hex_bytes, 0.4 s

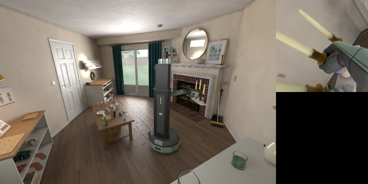R 993 591 1809, 85 9 52, 49 22 -84, 0, tips 18 52 146, 29 68 149, 8 66 147, -14 52 67. Base. Camera 853, -1 29 96, 100 4 0

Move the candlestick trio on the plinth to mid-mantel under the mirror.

800800800800800800FFF80080080080080080080080080080080080096B804849
